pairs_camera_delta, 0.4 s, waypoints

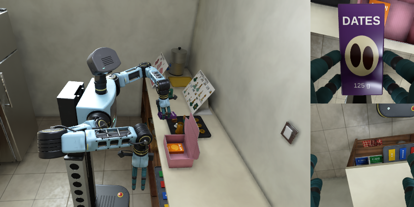R -69 304 925, -9 84 53, -1 -54 84, 112, tips 19 -66 131, 19 66 131, -19 66 131, -19 -66 131. L 58 71 1398, 5 82 57, 32 53 -79, 49, tips 19 32 131, 19 -33 131, -19 -33 131, -19 32 131. Base. Camera 1093, 9 -84 -53

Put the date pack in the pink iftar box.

R: position x=-8 y=+78 z=+49 rotation rx=+0.1 ry=+0.0 rz=+0.0 | L: position x=-8 y=+77 z=+49 rotation rx=+0.1 ry=+0.0 rz=+0.0 grip=-15 thumb thumb_x=+0 thumb_y=-15 thumb_z=-3 index index_x=+0 index_y=+27 index_z=-7 middle middle_x=+0 middle_y=+25 middle_z=-7 ring ring_x=+0 ring_y=-25 ring_z=-7 | base forward=+0 left=+0 turn_left=+0.0
